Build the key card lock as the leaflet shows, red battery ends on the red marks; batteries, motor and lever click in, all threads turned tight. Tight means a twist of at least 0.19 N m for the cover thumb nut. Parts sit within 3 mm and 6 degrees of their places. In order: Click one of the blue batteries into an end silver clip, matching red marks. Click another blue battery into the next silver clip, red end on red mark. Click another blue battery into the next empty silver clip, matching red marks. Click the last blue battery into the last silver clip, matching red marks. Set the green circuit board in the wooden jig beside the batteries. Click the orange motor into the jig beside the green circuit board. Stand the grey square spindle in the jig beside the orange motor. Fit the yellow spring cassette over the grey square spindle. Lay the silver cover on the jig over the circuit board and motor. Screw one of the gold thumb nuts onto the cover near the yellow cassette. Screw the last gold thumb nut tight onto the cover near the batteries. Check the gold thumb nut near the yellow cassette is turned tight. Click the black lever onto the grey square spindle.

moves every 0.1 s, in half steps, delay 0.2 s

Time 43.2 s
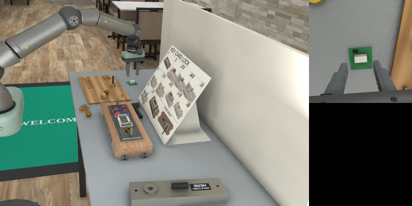C525 R481652654500600500413500451044e414570597

R501548497
R500538500
R500522500
hold
R500500500
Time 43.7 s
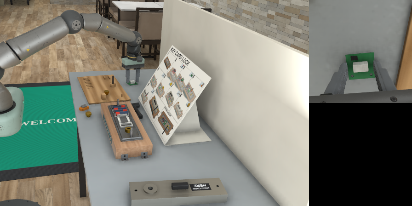C525 R481661654499600500412499452044e416574597

R500500500500500500460
R500500500500500500460
R500500500500500500471
hold
hold
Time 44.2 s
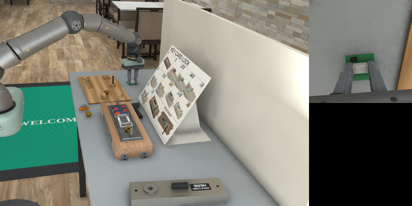C525 R481662653499600500412500452025e416574597

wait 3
R500476500
R499450496
R498422484500494500500
R500404466500488500500
R500410436500480500500
R501434408500472500500
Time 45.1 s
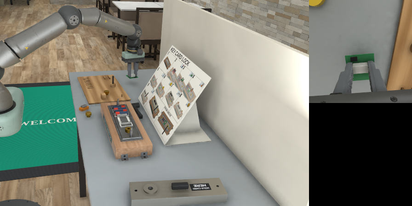C525 R481646650500600500415500448025e413565593

R500464389500466500500
R499486381500464500500
R500496379498462501500
R500498377498462501500
R500500377499462503500
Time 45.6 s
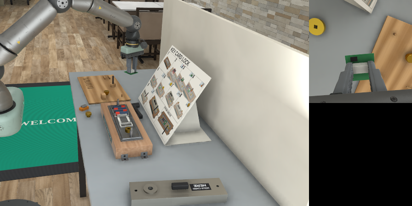C525 R481636623500600501433501426025e410549577

R500500379501462502500
R500500379500462500500e488472428
R500498377500462500500
R500500379498462501500
R500502379498462501500
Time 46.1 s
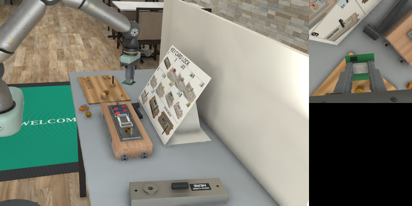C525 R481636585500600500468500405025e406538553

R500500379500462500500
R500500377500462500500
R500500377500462500500
R500502379500462500500
R501512385500464500500
